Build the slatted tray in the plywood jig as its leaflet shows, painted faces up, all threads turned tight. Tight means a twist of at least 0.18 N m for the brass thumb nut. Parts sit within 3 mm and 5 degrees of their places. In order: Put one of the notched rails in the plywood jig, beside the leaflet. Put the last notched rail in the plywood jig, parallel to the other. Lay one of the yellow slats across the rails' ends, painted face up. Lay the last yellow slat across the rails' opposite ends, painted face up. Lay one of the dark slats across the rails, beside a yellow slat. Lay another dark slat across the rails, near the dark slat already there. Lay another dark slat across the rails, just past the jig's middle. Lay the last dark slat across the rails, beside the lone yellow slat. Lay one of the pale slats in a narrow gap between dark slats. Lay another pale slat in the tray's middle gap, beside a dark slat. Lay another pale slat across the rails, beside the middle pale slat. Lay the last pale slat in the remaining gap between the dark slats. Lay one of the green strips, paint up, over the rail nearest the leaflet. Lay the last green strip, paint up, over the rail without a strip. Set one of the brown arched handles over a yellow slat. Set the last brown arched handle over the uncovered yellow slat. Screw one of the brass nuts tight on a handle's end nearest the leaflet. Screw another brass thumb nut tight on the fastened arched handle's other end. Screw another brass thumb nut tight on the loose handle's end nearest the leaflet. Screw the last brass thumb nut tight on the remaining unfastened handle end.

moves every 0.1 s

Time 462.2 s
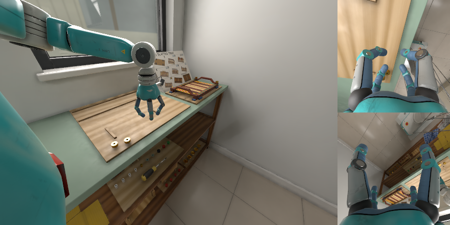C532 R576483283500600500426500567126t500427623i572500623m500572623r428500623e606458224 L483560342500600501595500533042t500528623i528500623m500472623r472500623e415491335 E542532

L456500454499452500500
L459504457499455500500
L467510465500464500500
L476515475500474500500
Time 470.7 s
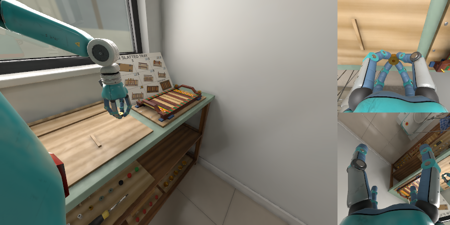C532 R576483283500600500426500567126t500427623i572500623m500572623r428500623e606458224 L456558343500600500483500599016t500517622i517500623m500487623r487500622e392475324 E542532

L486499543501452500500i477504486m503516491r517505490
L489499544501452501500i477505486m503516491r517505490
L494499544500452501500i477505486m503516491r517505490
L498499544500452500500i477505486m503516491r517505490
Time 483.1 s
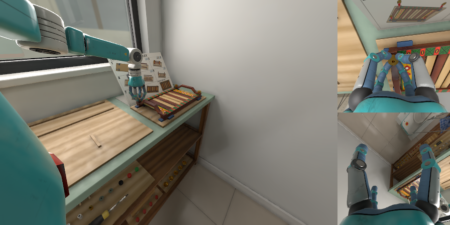C532 R576483283500600500426500567126t500427623i572500623m500572623r428500623e606458224 L462565394500600500517500599016t500514622i515500623m500484623r486500623e421493337 E542532

L498499499500554499500
L497498499500554500500
L497498500499554500500
L497498500499554500500
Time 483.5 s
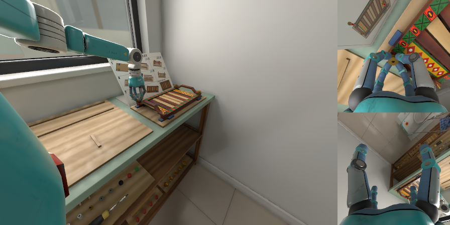C532 R576483283500600500426500567126t500427623i572500623m500572623r428500623e606458224 L462565394500600500582500557016t500514622i515500623m500485623r486500623e421493337 E542532

L497498500500554500500
L497498500500554499500
L498498500500554499500
L498499501500554500500
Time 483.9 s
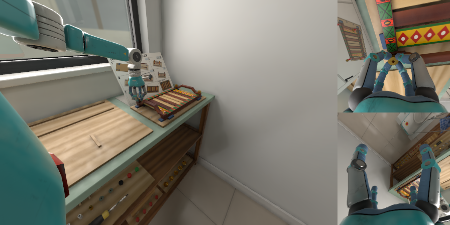C532 R576483283500600500426500567126t500427623i572500623m500572623r428500623e606458224 L462565394500600500598500481016t500514622i516500623m500485623r486500623e420492337 E542532

L498498501500554500500
L498498501499554500500
L498498501499554500500
L499498501500554499500
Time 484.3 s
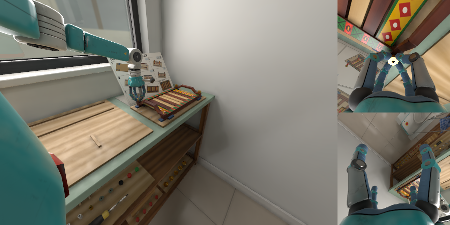C532 R576483283500600500426500567126t500427623i572500623m500572623r428500623e606458224 L461565394500600499555500416016t500514622i516500623m500485623r486500623e421491338 E542532

L499498501500555499500
L499498500500555499500
L499499500500554500500
L500499500500553500500
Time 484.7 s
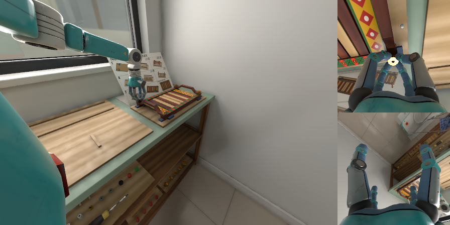C532 R576483283500600500426500567126t500427623i572500623m500572623r428500623e606458224 L461565394500600500478500402016t500514622i516500623m500485623r486500622e420491338 E542532

L500498500499540500500
L500498500499519500500
L500498500500505500500
Lt500481488i470499480r529499479
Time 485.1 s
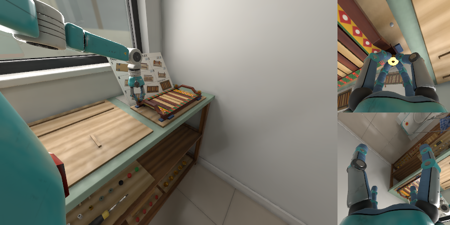C532 R576483283500600500426500567126t500427623i572500623m500572623r428500623e606458224 L461565394500600500453500412016t500514622i516500623m500485623r486500623e421490338 E542532

Li471499481m501530479r528499480
L500498500500498500500t500491495i485499493m500516492r515499492
L500498500500495500500t500501500i499500500m500500501r500500501
L500499500500488500500t500501500i501500500m500499500r498500500
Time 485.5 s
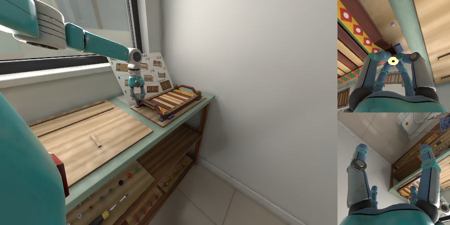C532 R576483283500600500426500567126t500427623i572500623m500572623r428500623e606458224 L461565394500600500456500410018t500515623i517500623m500484623r485500623e421490338 E542532

L500499499500479500500t500502500i502500500m500497500r497500500
L500499499501466500500t500503499i503500499m500496499r497500499
L500499499501453500500i503500499r497500499
L500498499501445500500t500502500
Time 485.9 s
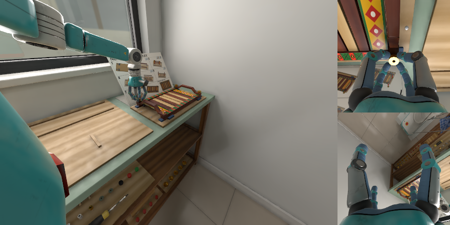C532 R576483283500600500426500567126t500427623i572500623m500572623r428500623e606458224 L462565394500600500513500401025t500519622i520500623m500480623r482500623e421491338 E542532

L499498499500442501500m500498500r497500500
L499499499500442501500t500502501e500506498
L500499499501442500500
L500499499501442500500
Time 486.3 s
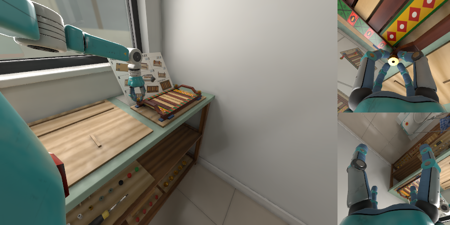C532 R576483283500600500426500567126t500427623i572500623m500572623r428500623e606458224 L462565394500600500583500445029t500521623i521500623m500479623r479500623e421492337 E542532

L500497500501442500500t500501500r499500500
L500498499501442501500
L499499499500441501500
L499499499501442500500
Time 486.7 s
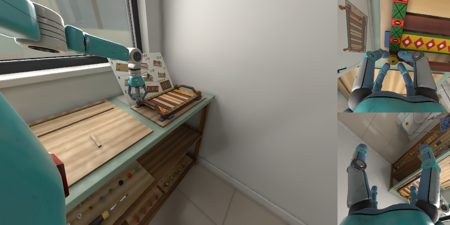C532 R576483283500600500426500567126t500427623i572500623m500572623r428500623e606458224 L462565394500600500596500527029t500521623i521500623m500479623r479500623e421492337 E542532

L499499499501442500500
L499498500501442500500
L499499500500441501500
L500499499500442501500
